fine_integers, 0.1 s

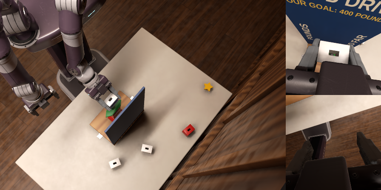R 290 -309 356, 0 1 -100, 0 -100 -1, 94. L 455 -102 305, 72 9 -69, 13 -99 0, 56. Base. Camera 775 -249 1487, -21 21 -96, 69 72 1
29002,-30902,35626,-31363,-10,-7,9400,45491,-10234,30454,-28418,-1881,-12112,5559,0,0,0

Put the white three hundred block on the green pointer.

28992,-30907,35626,-31371,-10,-6,9400,45334,-10227,29346,-28421,-1880,-12102,4869,-1,0,0
